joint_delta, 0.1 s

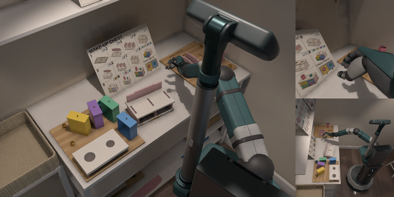R joints -55 64 68 -12 56, 492 686 924, -11 72 -68, 97 23 9, 21, tips 15 29 125, 21 65 126, 4 65 125. Torso joints 653. Base. Camera -538 -48 1980, 52 45 -73, 66 -76 0

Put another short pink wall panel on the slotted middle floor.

R500500500500500501t500500500i500500500m500500500 B557500498
